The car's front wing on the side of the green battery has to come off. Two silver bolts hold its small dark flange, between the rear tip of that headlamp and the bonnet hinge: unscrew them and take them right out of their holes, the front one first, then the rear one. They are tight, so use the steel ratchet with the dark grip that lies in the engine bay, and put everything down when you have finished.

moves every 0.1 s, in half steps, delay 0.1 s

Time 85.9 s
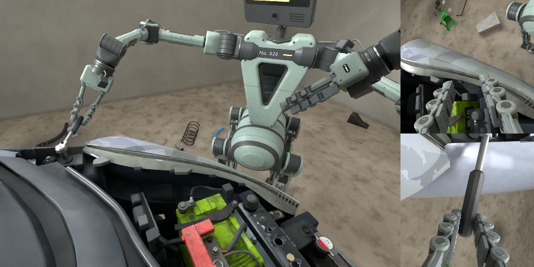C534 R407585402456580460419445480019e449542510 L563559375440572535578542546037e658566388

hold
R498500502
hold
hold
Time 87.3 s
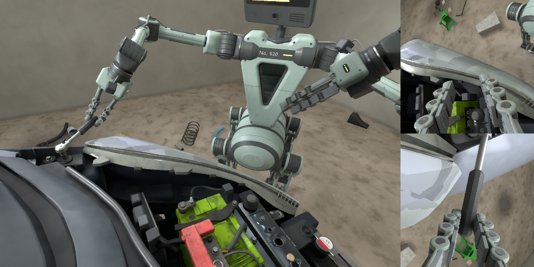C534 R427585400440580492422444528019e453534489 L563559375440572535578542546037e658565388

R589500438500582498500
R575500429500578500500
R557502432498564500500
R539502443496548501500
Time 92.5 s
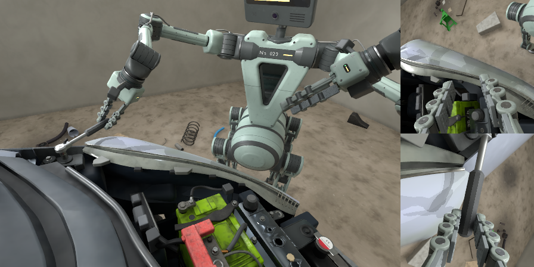C534 R427585400441580489420445526019e453534491 L563559375440572535578542546037e658566388

R396502519502416502500
R410500505502428502500
R433500497501446504500
R482500499501484504500 L502500500
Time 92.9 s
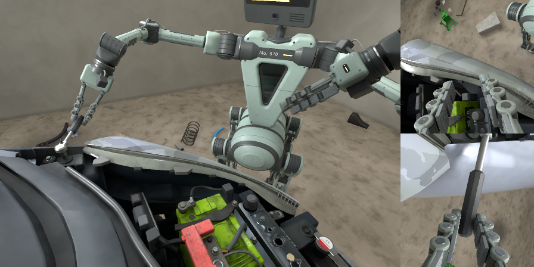C534 R407585402455580461419445481019e449541510 L562559375440572535578542546037e658566388

R533500505500526502500e504482485
R575498500502556502500 L502500500
R598498490502574498500
R605500472500584498500
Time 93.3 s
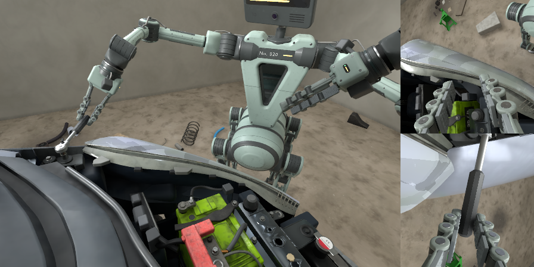C534 R423585401441580485419444519019e451536499 L563559375440572535578542546037e658566388

R602500457500584498500
R590500442500582498500
R578500432500578498500
R561500431498568500500
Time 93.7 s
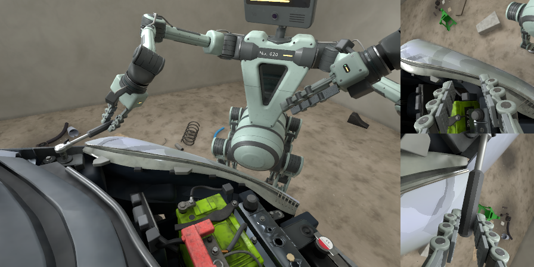C534 R442584388445580524446444562019e466532462 L563559375440572535578542546037e658566388

R543502440496552501500 L498500500
R516502475496520501500
R489500518498480500500
R460498551498448498500
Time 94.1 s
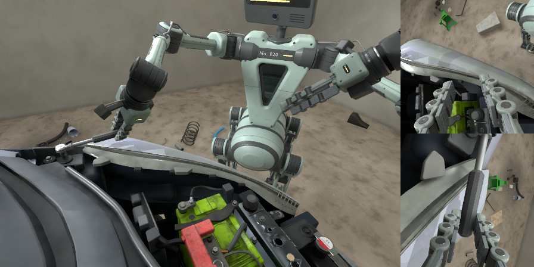C534 R445585385446579529453444568019e474533452 L563559375440572535578542546037e658566388

R438498565498430498500e401476648
R424500566500422498500
R410502556502418500500
R400502543502414502500
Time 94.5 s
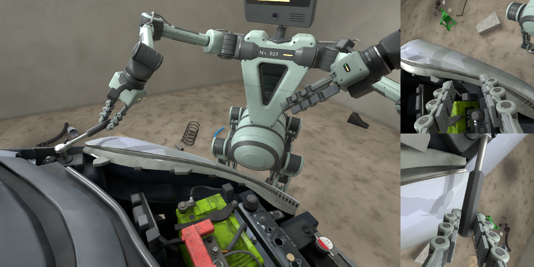C534 R426584400441580488420445525019e454532487 L563559375440572535578542546037e658566388

R395502526502414500500 L500502498
R402502510502424502500
R421502499501438504500
R449502496501460504500
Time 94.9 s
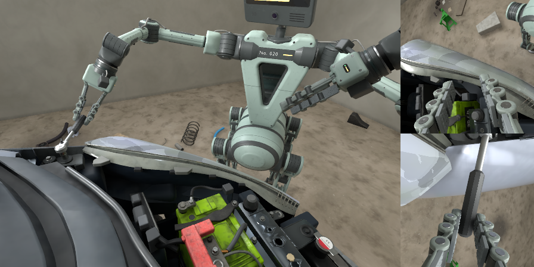C534 R408585402454580462418445484019e449541509 L563559375440572535578542546037e658566388

R478500500500482502500
R496500501
hold
R500500502
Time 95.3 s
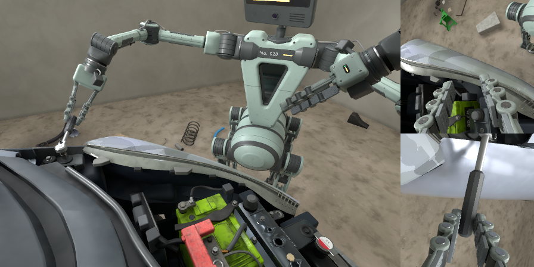C534 R405585402456580458420444477019e449542510 L563559375440572535578542546037e658566388

R511500504500510500500
R536500506502528500500e502486489
R565498503502550502500e506474461
R592498493502570500500e514458416 L500500500
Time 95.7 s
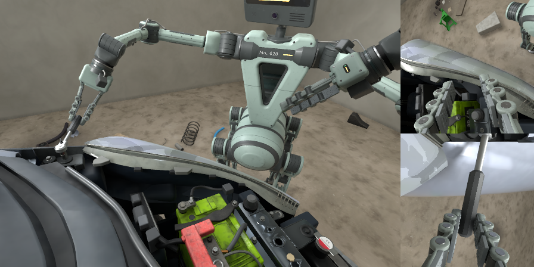C534 R416585402446579473417444501019e450539507 L563559375440572535578542546037e658565388

R604498479502582498500
R603498462502584498500
R595500448500584498500
R582500434498580500500
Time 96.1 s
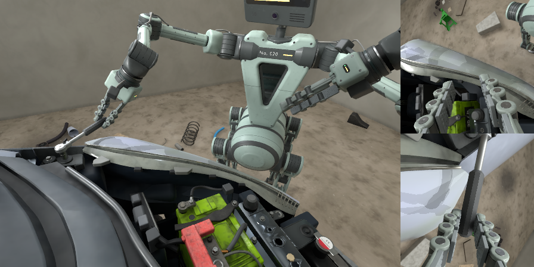C534 R435584395440580508431444545019e459531475 L563559375440572535578542546037e658565388

R567500430498572500500
R548500435496560501500
R529502455496538503500
R503500495498500502500
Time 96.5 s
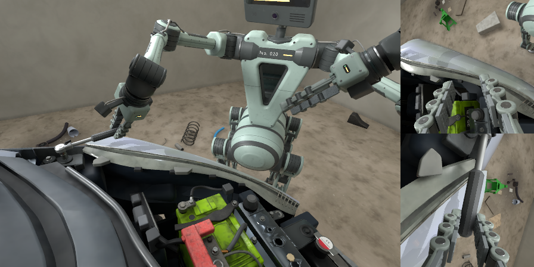C534 R446585382449579534459443571019e479535447 L563559374440572535578542546037e658566388

R476498537498464500500
R451496561498438498500
R436498567498428498500e404484652
R419502560500422498500e419498660
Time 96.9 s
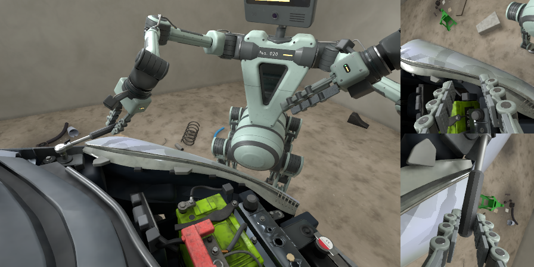C534 R437584394440580509434444550019e461531472 L563559375440572535578542546037e658566388

R407502552502416500500
R397500538502414500500
R394502522502416502500
R408502507500428502500
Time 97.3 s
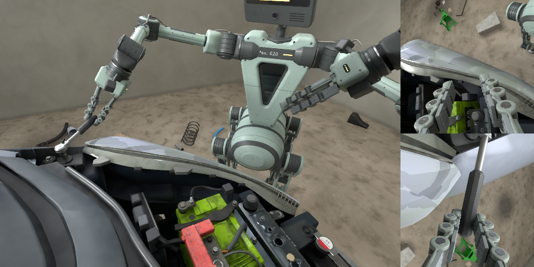C534 R417584402449581472415447501021e450538504 L563559375440572535578542546037e658566388

R415502500499440508500
R457508497503462506500
R490504500505484503500
hold
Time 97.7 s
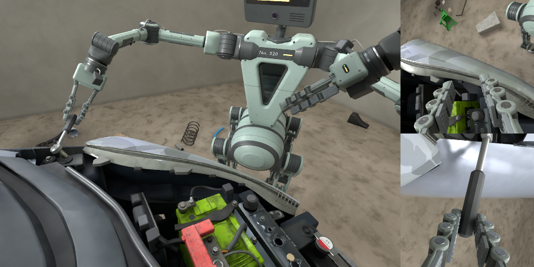C534 R405584401455579458420443479020e449541511 L563559375440572535578542546037e658565388

hold
R503502504501498504500
R502500502498500511500
R505500503495500517500
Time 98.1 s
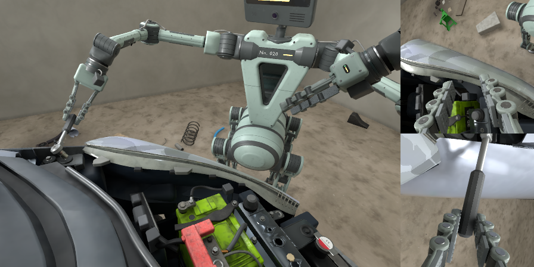C534 R405584402450575456424438481019e449542512 L563559375440572535578542546037e658565388

R507502505494500523500
R509504505492500528500
R509506505493500530500
R509506505494500525500
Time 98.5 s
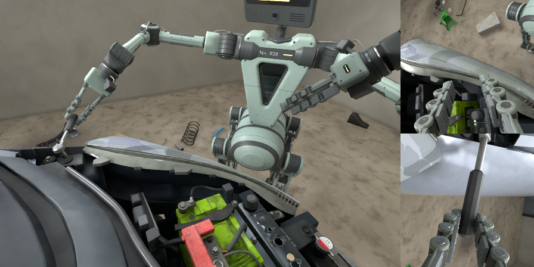C534 R407585402437561452437424484019e449545517 L563559375440572535578542546037e658565388

R507506503495500521500
R504504501496500515500
R502502502499500508500
R502500502501500504500
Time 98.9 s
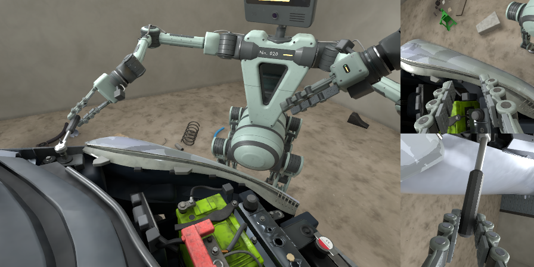C534 R408585402431552450447416487019e449547518 L563559375440572535578542546037e658565388

hold
hold
hold
R500500500500500498500
R500498500499502496500
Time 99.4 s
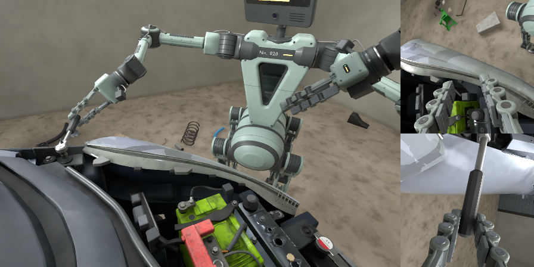C534 R408585402430551450447416488019e449547518 L563559375440572535578542546037e658565388

R502496500
R502492500
R500490500
R500490500e500494502
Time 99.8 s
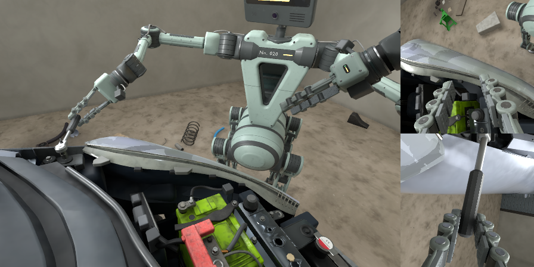C534 R408585402431552450446417488019e449547518 L563559375440572535578542546037e658565388

R500492500e500494502
Re500496502
R500498500
hold
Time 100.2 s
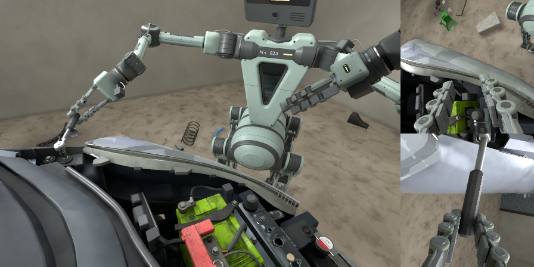C534 R408584403431552450446417488019e449546518 L563559375440572535578542546037e658565388

hold
hold
R502498500
hold
R502498500
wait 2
R507480503
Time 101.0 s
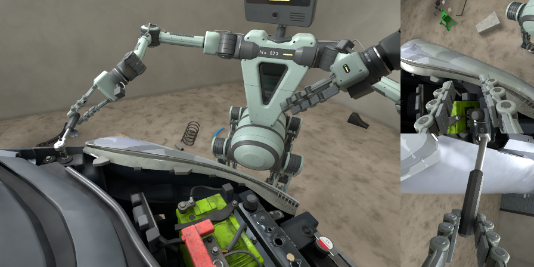C534 R408583403431552450446417488019e449546518 L563559375440572535578542546037e658565388

R517462505
R544446507498500498500
R570442507498498498500
R595458500500494498500
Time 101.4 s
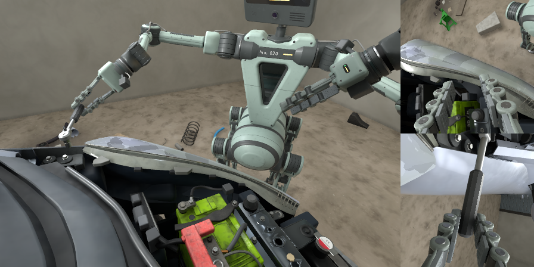C534 R420572404432552449445417488019e449544519 L563559375440572535578542546037e658565388

R615484495500492498500e502482486
R622498492500492498500e502480473
R624502489500490498500e502478465
R624504489502490498500e503474455
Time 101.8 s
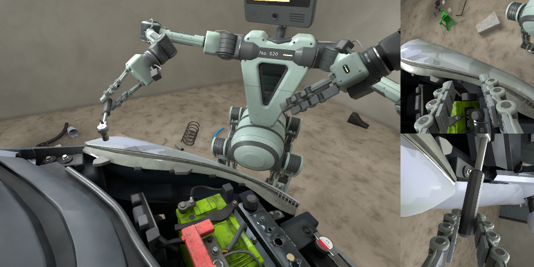C534 R444571402436553445445418484019e449540514 L563559375440572535578542546037e658566388

R624502489502490498500e505470446
R624502489501490496500e510466438
R624502491499490496500e516464428
R624502491499490496500e521462421
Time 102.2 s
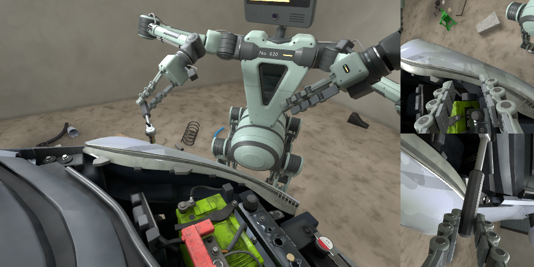C534 R474571400441555441445419479019e451533500 L563559375440572535578542546037e658565388

R624502489499490496500e528462414
R624502489499490496500e539462406
R624502489502490498500e545464403
R624502491502490498500e554466402
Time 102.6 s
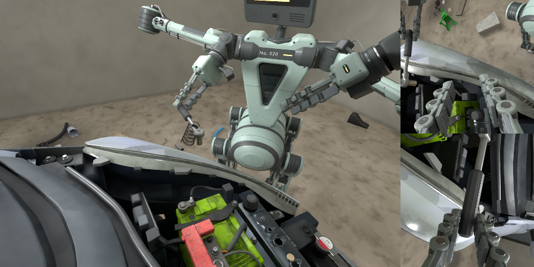C534 R502572398446556437446420474019e460524480 L563559375440572535578542546037e658566388

R622502490499490496500e561468407
R622502490499490496500
R620500490499490496500
R616500491500490498500e585466427
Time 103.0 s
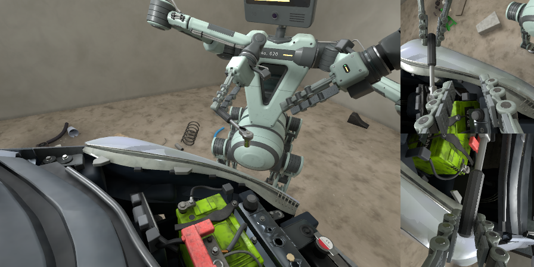C534 R525572396451557434446421471019e475518459 L563559375440572535578542546037e658565388

R606500492500492498500e588454445
R580500495500494498500e566470460
R550500498500494498500e536490476
R522500498e512498490
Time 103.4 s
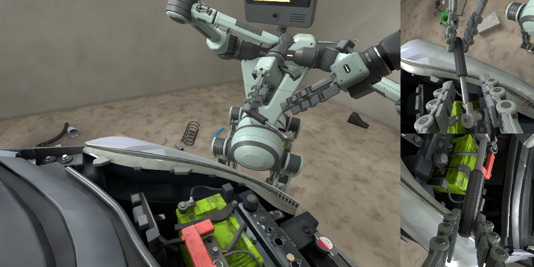C534 R544572395455558432447422468019e491511449 L563559375440572535578542546037e658565388

Re502500500
R500500500498500498500
hold
hold
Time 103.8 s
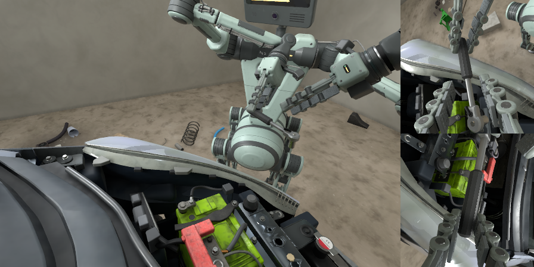C534 R544572395456558432447422468019e491512449 L563559375440572535578542546037e658566388

R500498500 L490510504502502502500
L481524509507504503500
L470538515509504503500
L465544518507504503500
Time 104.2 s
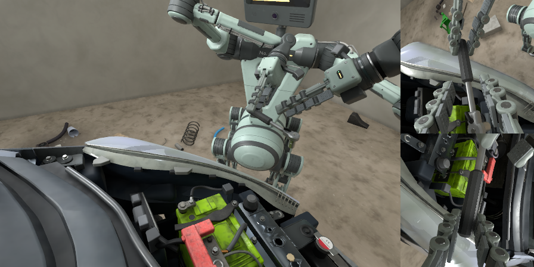C534 R544572395456558432447422468019e491512449 L558565377440569540579541546037e656569388

L465540520505502503500
L472532517
L480524513
L484518511
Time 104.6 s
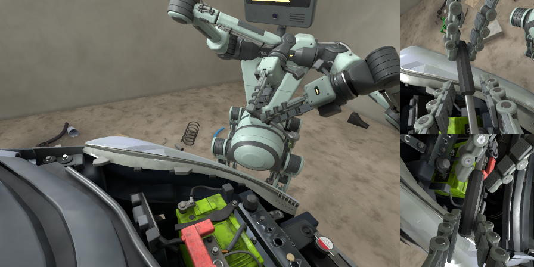C534 R544572395456558432447422468019e491512449 L552572380439568541578542546037e654574389

L491510508
hold
hold
L500500500500500500463
L500500500
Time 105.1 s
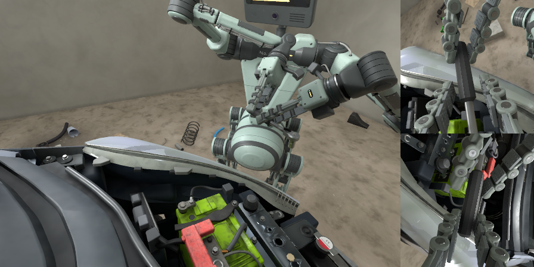C534 R544572395456558432447422468019e491512449 L551573381439568541578542546037e654575389

hold
hold
hold
hold
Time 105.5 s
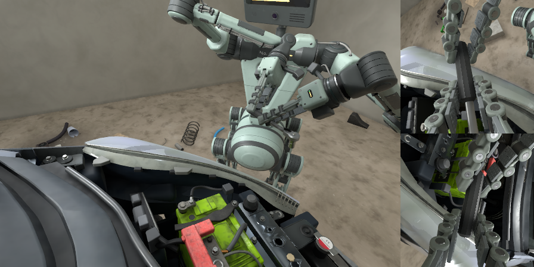C534 R544572395456558432447422468019e491512449 L551573381439568541578542546020e654575389

hold
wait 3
R500500500500500500513
hold
L500500500500502500500
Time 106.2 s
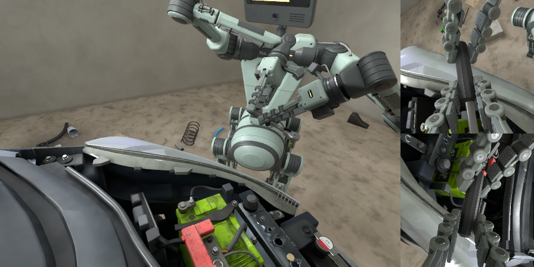C534 R544572395456558432447422468019e491512449 L551573381439568541578542547019e654575389

hold
hold
hold
hold
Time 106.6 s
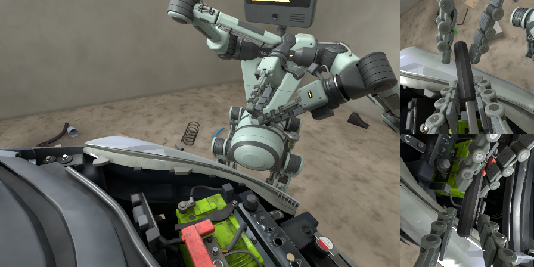C534 R544572395456558432447422468032e491512449 L551573381440568542579542546019e653575389

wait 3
R502494512e508478511
R501486528e510460523
R491476546502502498500e491464534
R470474550505502493500e462482549
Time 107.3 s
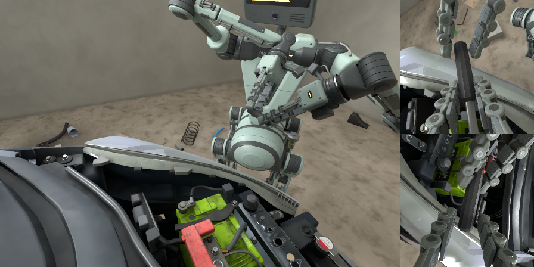C534 R544570399456558432446422468032e491505453 L551573381440568542579542546019e653575389

R433486521506504489500
R398500487508504485500 L500498500
R381510469507504483500
R381512467505506483487
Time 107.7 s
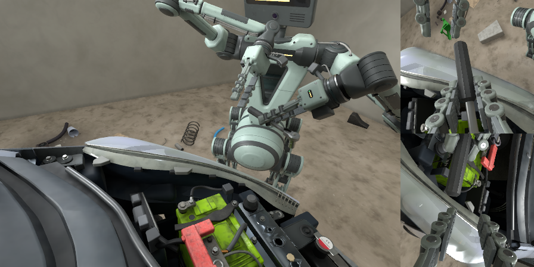C534 R528568401460566436438429466032e470513470 L551573381440568542578542546019e653575389

R383510467506506485500
R383510465508504485500
R382510463507504483500 L500500500
R383510465505504483500
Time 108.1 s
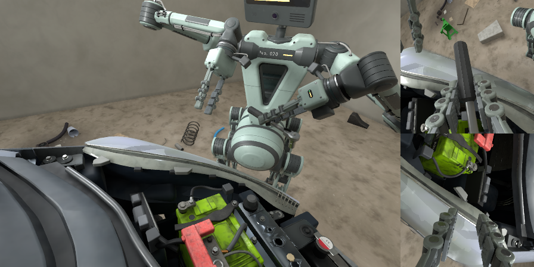C534 R501571394467574441428440464019e456526487 L551573381440568542578542546019e653575389

R383510465506506485500
R383510465506506485500
R385510465505504483500
R385510465505504483500
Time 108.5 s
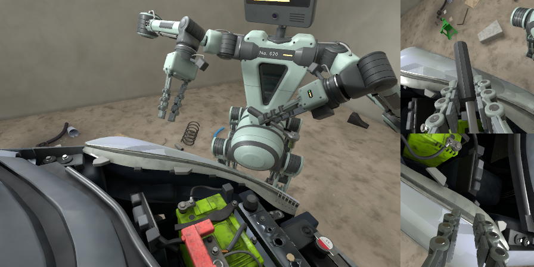C534 R475573386476581446420452464019e452534495 L551573381440568542578542546019e653575389

R383510465506506485500e499508494
R384510463506506485500
R386508462505504483500
R387510464505504483500
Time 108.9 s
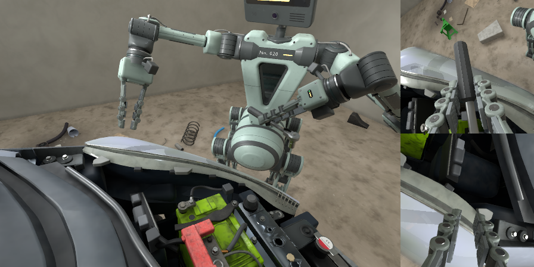C534 R446576377487586452412467465019e452536491 L551573381440568542578542546019e653575389

R393510467506504487500
R403508468506504489500
R413514468504504489500
R424526470503504491500
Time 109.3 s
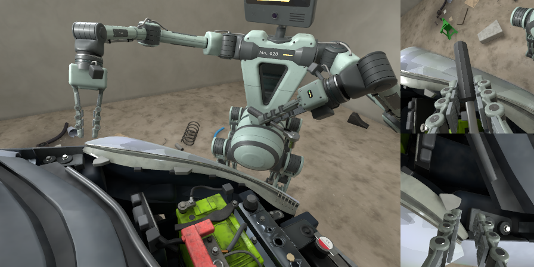C534 R423579370495590456408479466019e457538475 L551573381440568542578542546019e653575389

R448534478501502496500
R473532484
R488528490
R493524493
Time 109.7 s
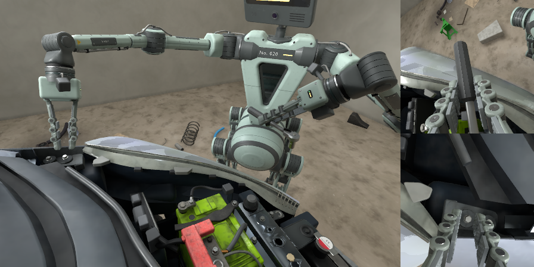C534 R415585368497590457408481467019e462542465 L551573381440568542579542546019e653575389

R495516495
hold
R502500500
hold
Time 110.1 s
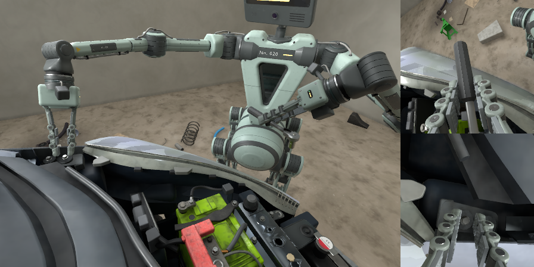C534 R414588367497590456408481467019e462543465 L551573381440568542579542546019e653575389

hold
R500504498
R500510498502500498500
R500512498
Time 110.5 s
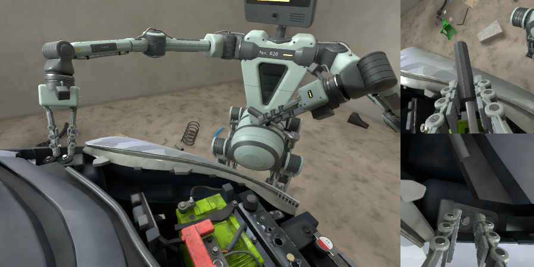C534 R414588367497590457408481467019e463543464 L551573381440568542579542546019e653575389

R500512498
R498508500
hold
hold
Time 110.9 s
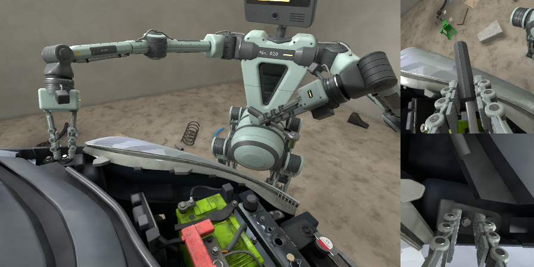C534 R414590367498590457407482467019e463544463 L551573381440568542579542546019e653575389

R498504500500500500481
hold
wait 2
R496502499
hold
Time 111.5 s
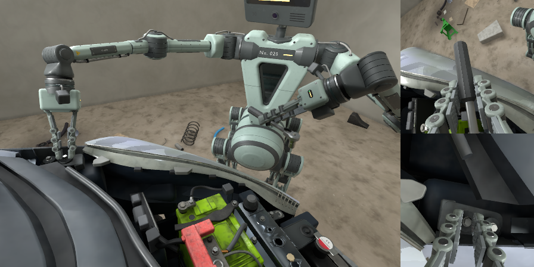C534 R414590367498590457407483467014e463544463 L551573381440568542579542546019e653575389

hold
hold
hold
hold
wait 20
